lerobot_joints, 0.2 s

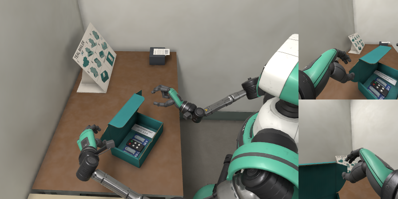R joints 24 43 -58 115 -64 -65 133, 530 -126 217, 91 25 -32, 41 -51 76, 39, tips 15 20 124, 24 74 125, 6 74 125, -10 40 66, -21 39 60. L joints 39 23 -1 77 77 -70 -20, 615 197 237, 8 -65 -75, -85 35 -39, 40, tips 16 -19 125, 24 -74 125, 6 -74 125, -10 -40 66, -21 -39 59. Torso joints 316. Base. Camera 148 605 1028, 35 -61 -71, -88 -48 -2
{"right_j1.pos": 23.6, "right_j2.pos": 43.1, "right_j3.pos": -57.8, "right_j4.pos": 115.0, "right_j5.pos": -64.1, "right_j6.pos": -65.2, "right_j7.pos": 133.0, "right_grip.pos": 41, "right_thumb_x.pos": 14.9, "right_thumb_y.pos": 19.7, "right_thumb_z.pos": 124.1, "right_index_x.pos": 24.1, "right_index_y.pos": 73.9, "right_index_z.pos": 125.2, "right_middle_x.pos": 6.3, "right_middle_y.pos": 74.0, "right_middle_z.pos": 125.2, "right_ring_x.pos": -9.7, "right_ring_y.pos": 40.4, "right_ring_z.pos": 65.9, "right_little_x.pos": -21.0, "right_little_y.pos": 39.2, "right_little_z.pos": 59.7, "left_j1.pos": 38.6, "left_j2.pos": 23.3, "left_j3.pos": -1.4, "left_j4.pos": 76.6, "left_j5.pos": 76.7, "left_j6.pos": -69.9, "left_j7.pos": -20.2, "left_grip.pos": 41, "left_thumb_x.pos": 15.6, "left_thumb_y.pos": -19.1, "left_thumb_z.pos": 124.6, "left_index_x.pos": 24.0, "left_index_y.pos": -73.5, "left_index_z.pos": 125.4, "left_middle_x.pos": 6.3, "left_middle_y.pos": -74.0, "left_middle_z.pos": 125.2, "left_ring_x.pos": -10.2, "left_ring_y.pos": -39.9, "left_ring_z.pos": 66.1, "left_little_x.pos": -21.4, "left_little_y.pos": -39.2, "left_little_z.pos": 59.3, "t1.pos": 315.6, "forward.pos": 0.0, "left.pos": 0.0, "turn_left.pos": 0.0}

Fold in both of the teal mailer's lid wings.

{"right_j1.pos": 21.4, "right_j2.pos": 49.0, "right_j3.pos": -53.3, "right_j4.pos": 118.3, "right_j5.pos": -56.0, "right_j6.pos": -61.6, "right_j7.pos": 138.9, "right_grip.pos": 41, "right_thumb_x.pos": 15.0, "right_thumb_y.pos": 20.1, "right_thumb_z.pos": 124.1, "right_index_x.pos": 24.1, "right_index_y.pos": 74.0, "right_index_z.pos": 125.2, "right_middle_x.pos": 6.3, "right_middle_y.pos": 74.0, "right_middle_z.pos": 125.2, "right_ring_x.pos": -9.8, "right_ring_y.pos": 40.3, "right_ring_z.pos": 65.4, "right_little_x.pos": -21.6, "right_little_y.pos": 39.3, "right_little_z.pos": 59.1, "left_j1.pos": 33.8, "left_j2.pos": 23.2, "left_j3.pos": 2.4, "left_j4.pos": 79.4, "left_j5.pos": 76.6, "left_j6.pos": -66.6, "left_j7.pos": -13.3, "left_grip.pos": 41, "left_thumb_x.pos": 15.4, "left_thumb_y.pos": -19.2, "left_thumb_z.pos": 124.7, "left_index_x.pos": 24.0, "left_index_y.pos": -73.6, "left_index_z.pos": 125.4, "left_middle_x.pos": 6.3, "left_middle_y.pos": -74.1, "left_middle_z.pos": 125.2, "left_ring_x.pos": -10.2, "left_ring_y.pos": -40.1, "left_ring_z.pos": 65.9, "left_little_x.pos": -21.1, "left_little_y.pos": -39.1, "left_little_z.pos": 59.4, "t1.pos": 315.6, "forward.pos": -0.1, "left.pos": 0.2, "turn_left.pos": 0.0}
